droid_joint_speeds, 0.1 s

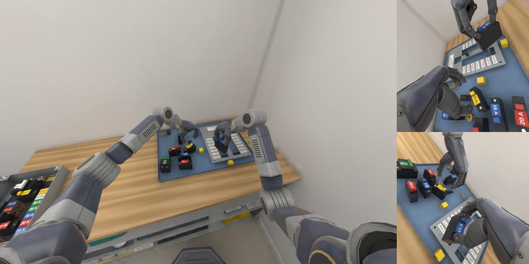R joints 18 43 -23 86 33 -90 -20, 579 -151 172, 0 0 -100, 82 57 0, 39, tips 15 19 124, 24 73 126, 7 74 126, -10 43 56, -22 41 51. L joints 13 68 -64 50 76 -62 -33, 643 19 131, 0 0 -100, -52 86 0, 53, tips 15 -13 124, 24 -80 125, 7 -81 126, -10 -41 66, -21 -39 59. Torso joints 656. Base. Head -3 43. Camera 118 -5 672, 73 -4 -68, -5 -100 0

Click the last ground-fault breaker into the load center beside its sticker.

[0.00, 0.00, 0.00, 0.00, 0.00, 0.00, 0.00, 0.75, 0.010, 0.099, -0.040, -0.006, -0.049, -0.017, -0.006, -0.048, -0.017, 0.000, 0.000, 0.000, 0.000, 0.000, 0.000, -0.02, -0.19, 0.00, -0.11, -0.05, 0.16, -0.17, 0.45, 0.000, 0.000, 0.000, 0.000, 0.000, 0.000, 0.000, 0.000, 0.000, 0.000, 0.000, 0.000, 0.000, 0.000, 0.000, 0.000, 0.000, 0.000, 0.00, 0.00, 0.00]
